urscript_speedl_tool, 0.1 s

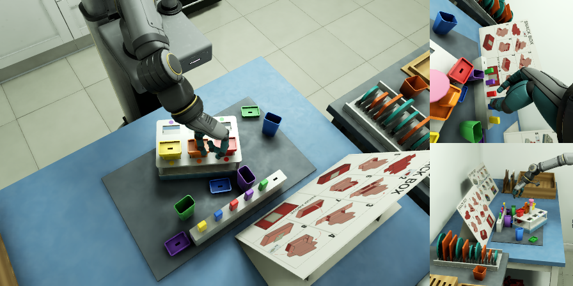R 2 587 312, -6 96 -26, 96 -1 -27, 10, tips 13 23 104, 13 55 105, 6 37 62. Base. Camera 785, 1 87 50, 100 -2 0

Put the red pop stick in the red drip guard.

speedl(in_tool([-0.064, 0.133, 0.075, 0.15, 0.40, 0.98]), a=5)
rq_move(222)
set_thumb([0.000, 0.000, 0.000])
set_index([0.000, 0.000, 0.000])
set_middle([0.000, 0.000, 0.000])
set_base([0.000, 0.000, 0.00])
